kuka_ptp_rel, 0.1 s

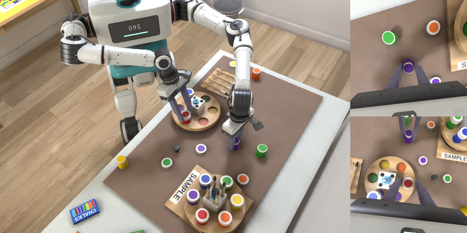R joints 110 0 -106 88 -84 62 -131, 465 126 863, 26 22 -94, 64 -77 0, 52. L joints 97 29 -108 52 -76 83 -125, 615 285 805, 0 1 -100, 56 -83 -1, 39. Torso joints 245. Base. Camera 1188 -25 1790, -61 9 -79, 22 97 -6

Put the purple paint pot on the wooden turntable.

R: PTP_REL {A1 0.99, A2 2.38, A3 0.14, A4 1.18, A5 0.66, A6 0.75, A7 0.11}
L: PTP_REL {A1 1.78, A2 1.04, A3 0.20, A4 3.35, A5 0.06, A6 1.09, A7 2.21}
L: GRIP(0.0)
